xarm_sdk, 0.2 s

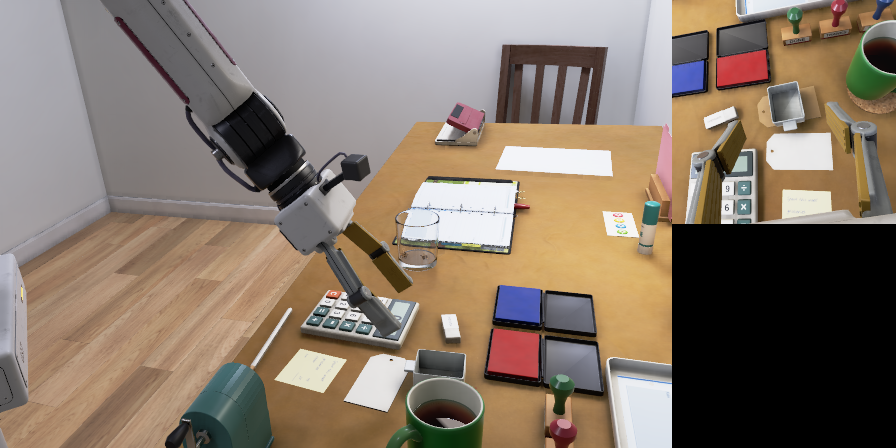R 584 -243 127, 46 -40 -79, -66 -75 0, 91. Camera 256 -791 519, 39 83 -41, 89 -45 -6
arm.set_servo_cartesian([583.9, -242.6, 126.5, -179.8, -37.6, -41.4])
arm.set_gripper_position(538)

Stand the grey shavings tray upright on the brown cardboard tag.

arm.set_servo_cartesian([581.0, -240.4, 132.0, -179.8, -37.4, -41.5])
